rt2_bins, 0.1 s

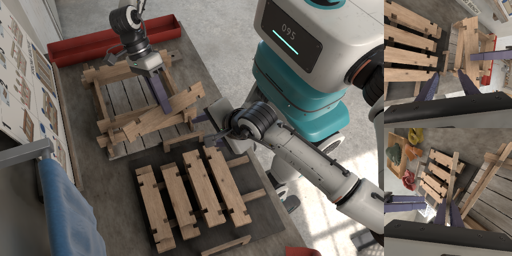R 460 -83 998, -9 53 -84, 14 -83 -54, 11. L 402 35 994, 11 -56 -82, 16 -81 57, 62. Base. Camera 658 411 1709, -27 -47 -84, -87 49 1

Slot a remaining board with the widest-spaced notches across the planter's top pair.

0 135 117 129 117 124 146 254 127 133 122 137 131 148 131 128 128 128
